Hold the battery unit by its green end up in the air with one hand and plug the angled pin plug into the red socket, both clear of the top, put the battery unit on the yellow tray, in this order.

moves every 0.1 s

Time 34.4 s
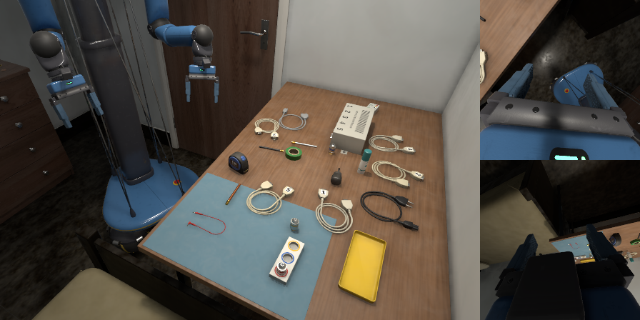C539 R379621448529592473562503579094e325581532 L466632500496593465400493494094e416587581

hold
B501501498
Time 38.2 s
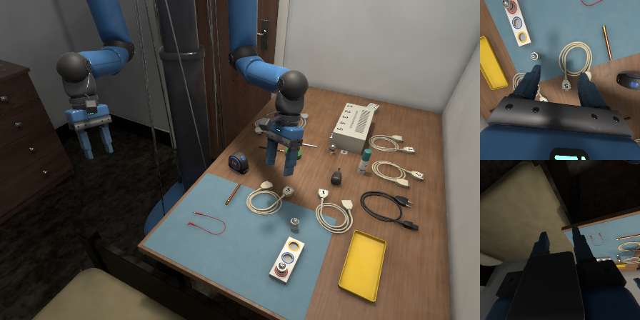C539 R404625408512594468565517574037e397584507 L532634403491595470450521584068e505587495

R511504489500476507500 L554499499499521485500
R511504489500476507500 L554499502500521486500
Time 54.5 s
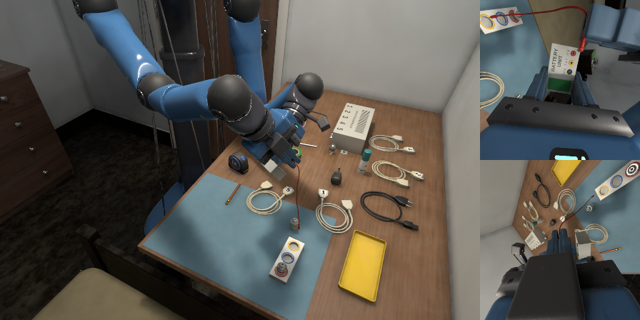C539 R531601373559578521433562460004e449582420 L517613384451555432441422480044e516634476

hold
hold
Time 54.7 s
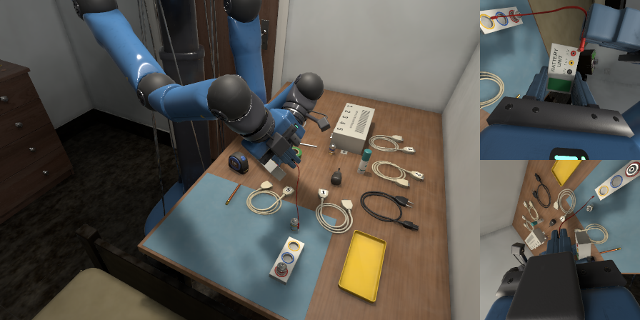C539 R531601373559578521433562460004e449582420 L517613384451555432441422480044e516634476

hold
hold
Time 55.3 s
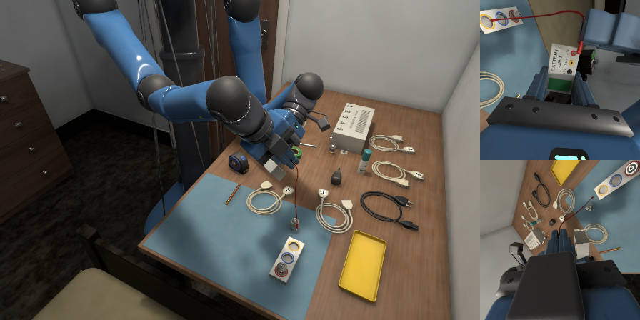C539 R531602374559578521433562460004e449583420 L517613384451555432441422480044e516634476

R497503499
R497502498
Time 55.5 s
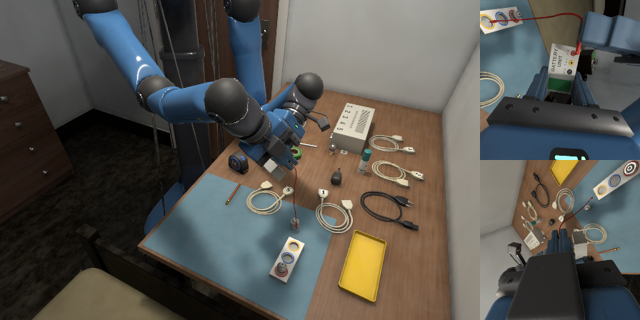C539 R530603373559578521433562460004e448584420 L517613384451555432441422480044e516634476

R497502498
R497502499
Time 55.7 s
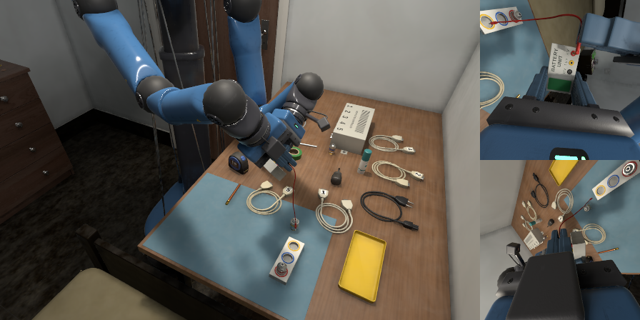C539 R529603373559578521433562460004e448584420 L517613384451555432441422480044e516634476

R498502499
R498501499
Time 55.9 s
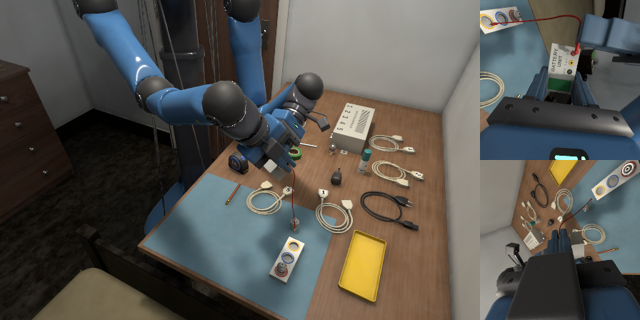C539 R529604373559578521433562460004e448584420 L517613384451555432441422480044e516634476

R497502499
hold
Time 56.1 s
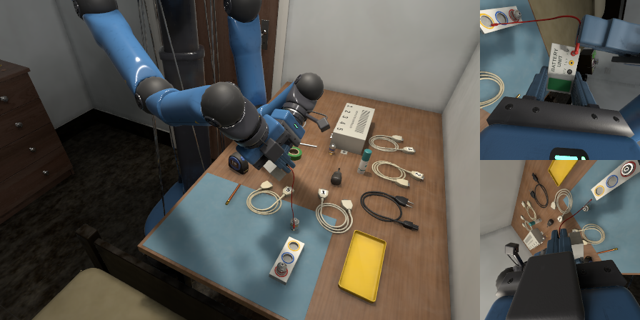C539 R529604372560578521433562460004e447585420 L517613384451555432441422480044e516633476

hold
R499500500500500501500
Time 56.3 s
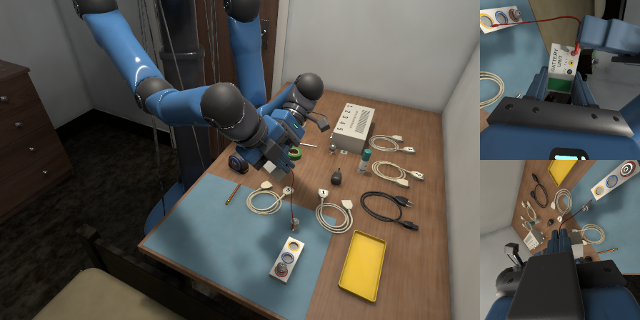C539 R529604372559578521433562460004e447585420 L517613384451555432441422480044e516633475

hold
hold
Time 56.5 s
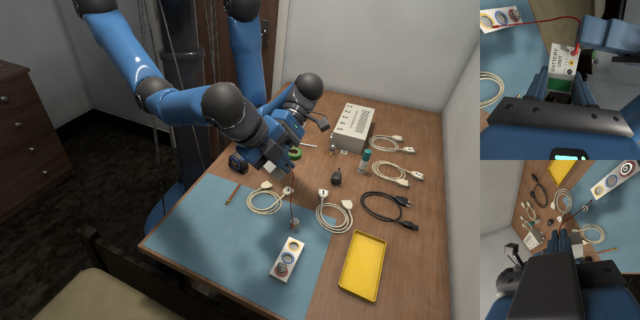C539 R529604372559578521432562460004e447585420 L517613384451555432441422480044e516633475

R499500500500500500500
hold
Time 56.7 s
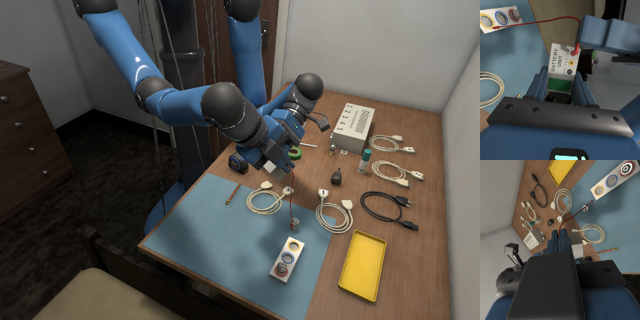C539 R529604372559578521433562460004e447585420 L517613384451555432441422480044e516633475

hold
hold
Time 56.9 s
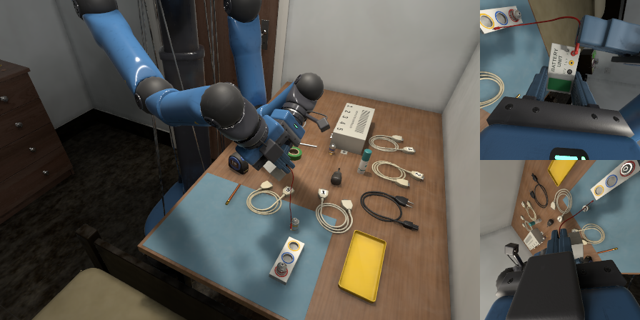C539 R528604372559578521433562460004e447585420 L517613384451555432441422480044e516633475

hold
hold
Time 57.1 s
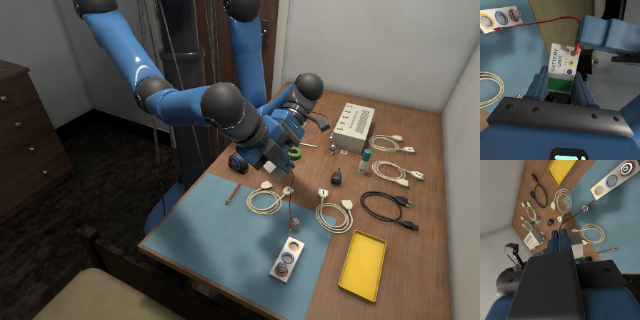C539 R528604372559578521433562460004e447585420 L517613384451555432441422480044e516633475

hold
hold
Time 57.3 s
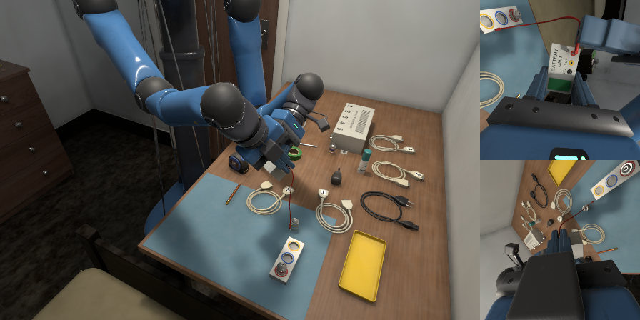C539 R528604372559578521433562460004e447585420 L517613384451555432441422480044e516633475

hold
hold
hold
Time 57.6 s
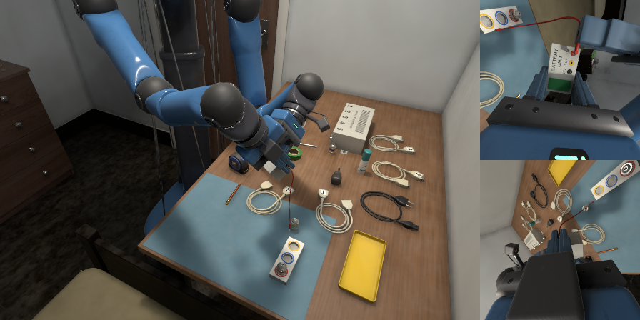C539 R528604372559578521433562460004e447585420 L517613384451555432441422480044e516633475

R498501499
R496503499
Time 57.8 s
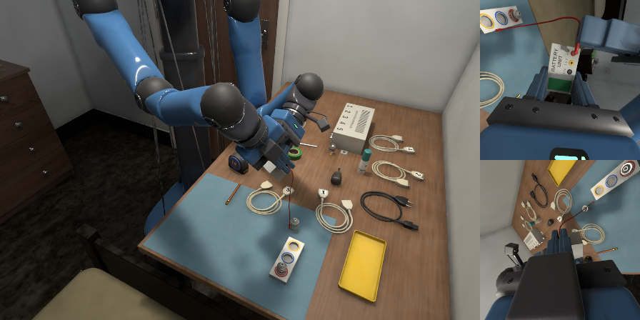C539 R528604372559578521433562460004e447585419 L517613384451555432441422480044e516633475

R495504498
R495504497
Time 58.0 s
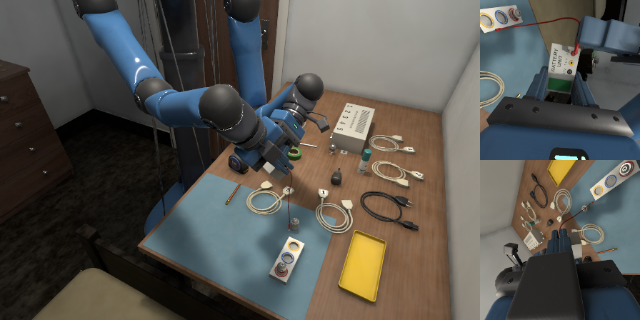C539 R528605372560577521433563460004e447585419 L517613384450555433441422480044e516633475

R494504497
R494504498 L502497501499499500500
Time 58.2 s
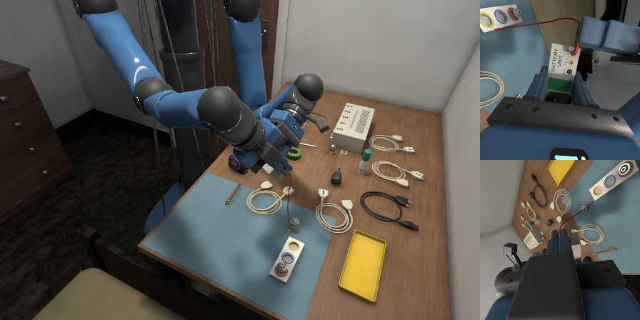C539 R527605371560577521433563461004e446586419 L516613384450555433441422480044e516633475

R495504498
R497502499
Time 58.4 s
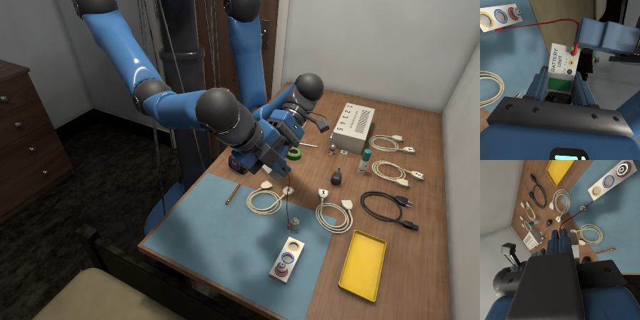C539 R527606371560577521433563461004e446586419 L516613384450556434441422480044e516633475

hold
hold
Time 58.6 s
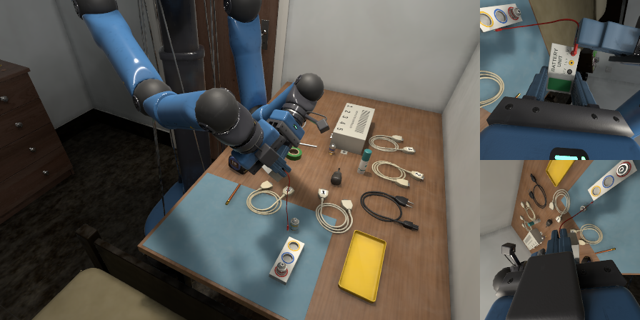C539 R526606371560577521433563461004e446586419 L516613384450555434441422480044e516633475

hold
hold
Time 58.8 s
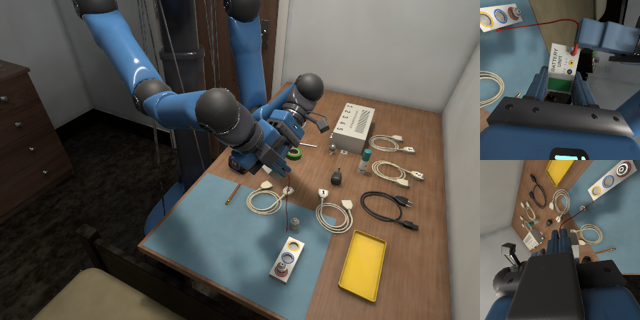C539 R526606371560577521433563461004e446586419 L516613384450555434441422480044e516633475

hold
hold
R500500500
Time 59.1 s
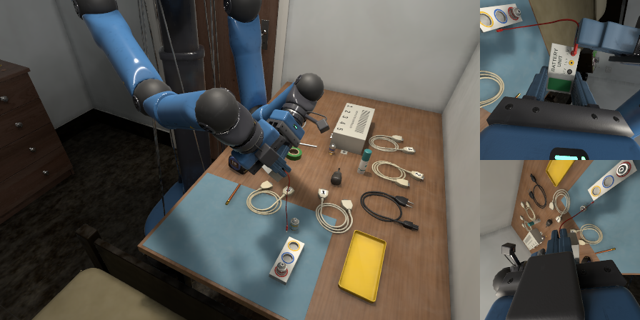C539 R526606371560577521433563461004e446586419 L516613384450555434441422480044e516633475

R501499501
R502498502
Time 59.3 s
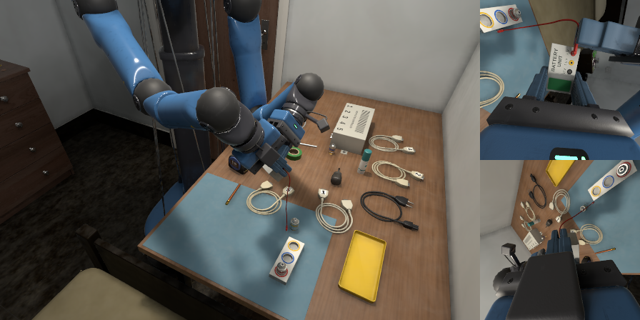C539 R527606371560578521433562460004e446586419 L517613384450555433441422479044e516633475

R502497502
R502498502 L501499500
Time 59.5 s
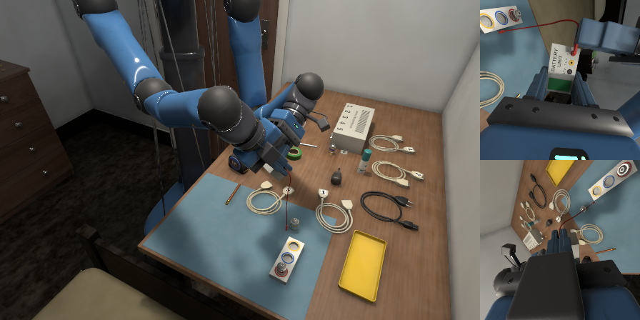C539 R527605371559578521432562460004e446585419 L517613384451555432441422480044e516633475

hold
hold
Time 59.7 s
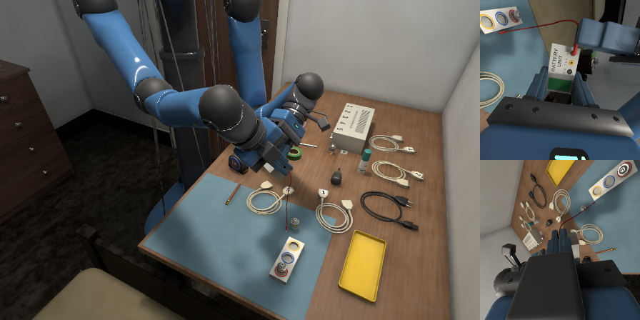C539 R528605372559578521432562460004e447585419 L517613384451555432441422480044e516633476

hold
hold
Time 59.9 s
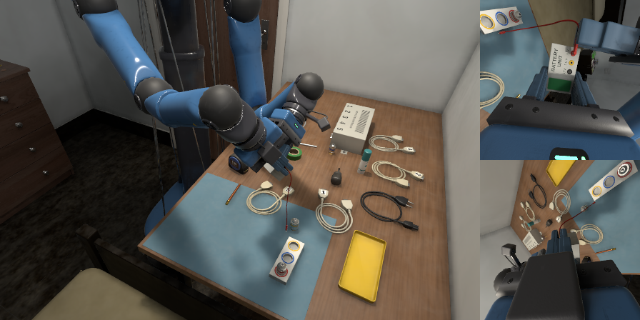C539 R528605372559578521432562460004e447585419 L517613384451555432441422480044e516633476

R500499501500500500513
hold
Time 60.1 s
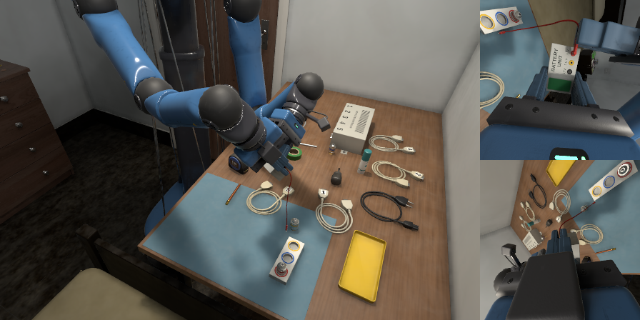C539 R528605372559578521432562460004e447585419 L517613384451555432441422480044e516633476

hold
hold
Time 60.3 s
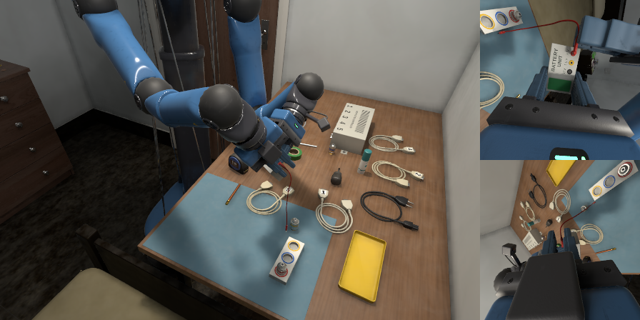C539 R528605372559578521432562460016e447585420 L517613384451555432441422480044e516633475

hold
hold
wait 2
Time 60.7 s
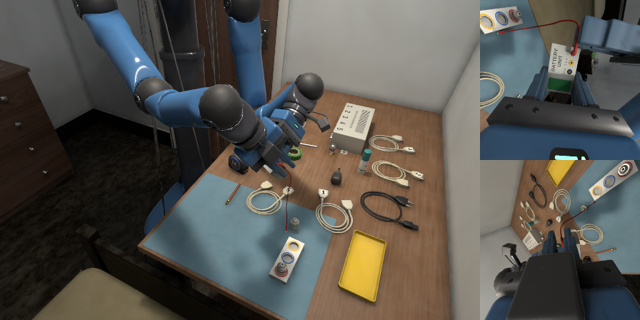C539 R528605372559578521432562460017e447585419 L517613384451555432441422480044e516633475

R496494498
R492487495
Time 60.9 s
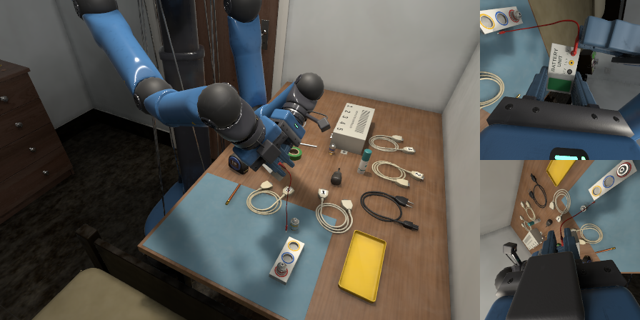C539 R527604371559578521432562460017e447585419 L517613384451555432441422480044e516633475

R486478490
R481471487 L500499500500499500500
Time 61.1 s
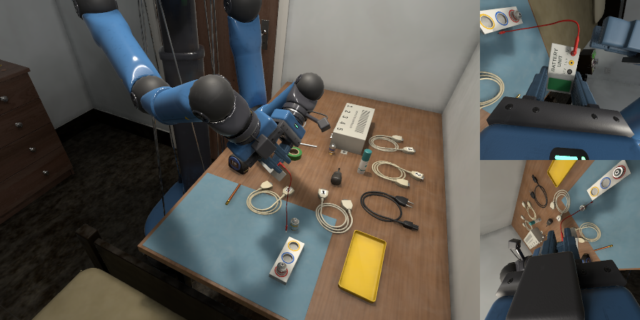C539 R523598369559578521432562460017e446583417 L517613384451555432441422479044e516633475

R480469486 L503497494502496503500
R482473489 L507495486505492508500
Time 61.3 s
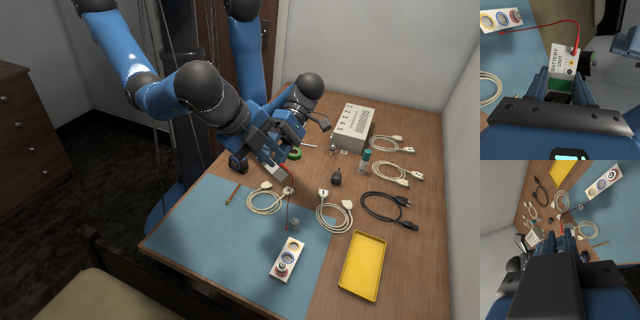C539 R519591366559578520432562460017e444580415 L518612382452555431445420475044e517633475

R487481492 L514491475508484515500
R493489495 L519488466511478521500
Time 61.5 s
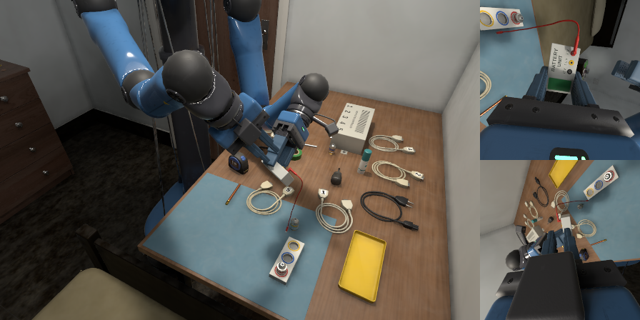C539 R516588364559578521432562460017e443577413 L521610375454554429460416462044e518632471

R497495498 L522486461512475524500
L523484459512473526500
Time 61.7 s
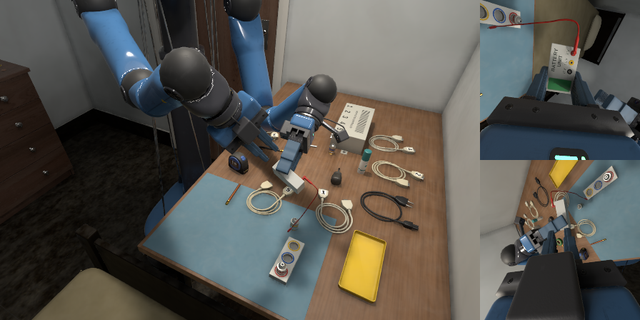C539 R516587364559578521432562460017e443577412 L526607366458553426485416449044e521629465

L523482458511473528500
L523482459510473528500
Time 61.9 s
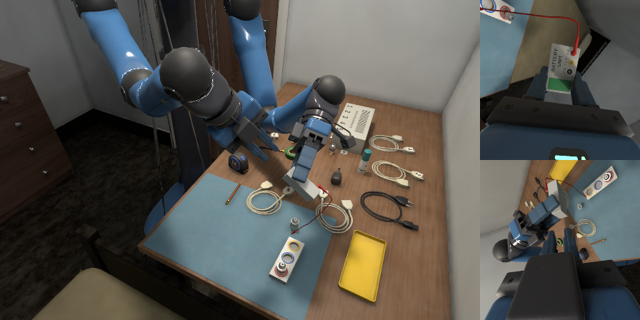C539 R516587364559578521432562460017e443577412 L531603357463551422514420441044e524626458

L524482459509473529500
L524482459508473530500
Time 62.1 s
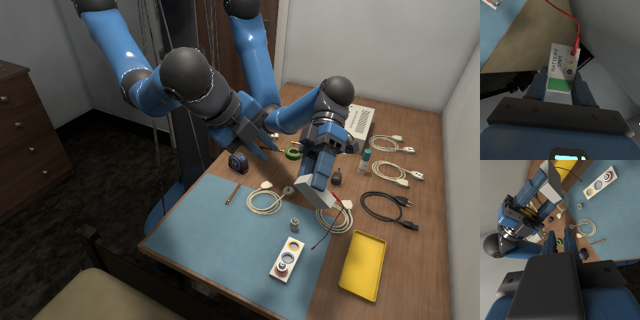C539 R516587364559578521432562460017e443577412 L537599348468549419543431442044e527622452

L524483459507474531500
L525485459507474532500
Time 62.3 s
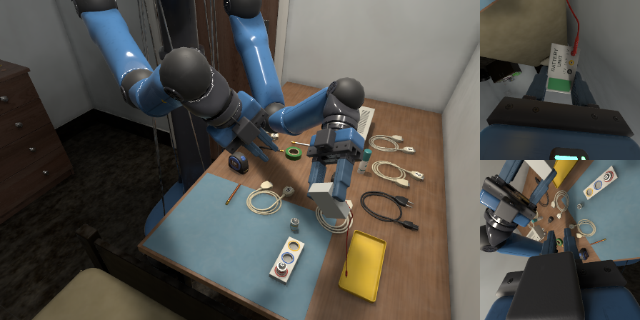C539 R516587364559578521432562460017e443577412 L540597341471547417562443446044e529617447

R500499500 L526487459506475532500
L527489460505475533500
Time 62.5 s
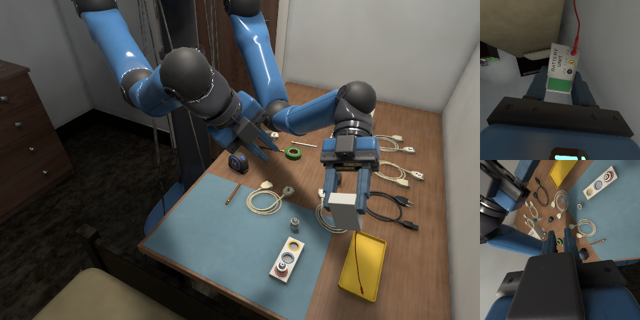C539 R516587364559578521432562460017e443576412 L547593329477544413587469461044e531613441

L528494462504474533500
L530499463503474533500
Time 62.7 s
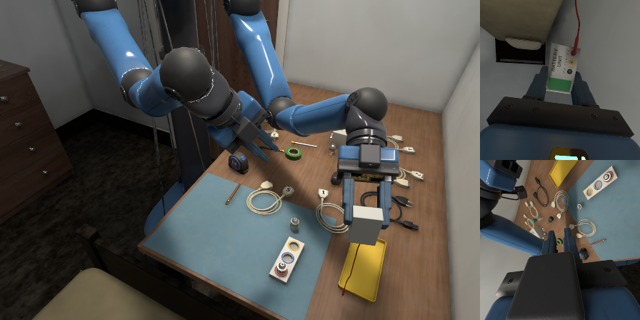C539 R516587364559578521432562460017e443576412 L553593321483542411597494478044e533608437

L532507465502475533500
L535516469502476533500
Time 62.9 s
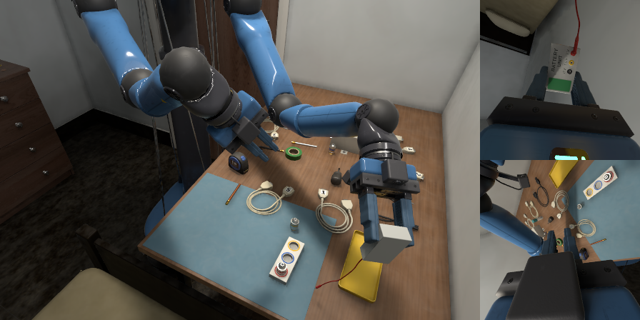C539 R516587364559578521432562460017e443576412 L560595313489541409598519497044e535603433

L536526476503476532500
L535533485504476532500
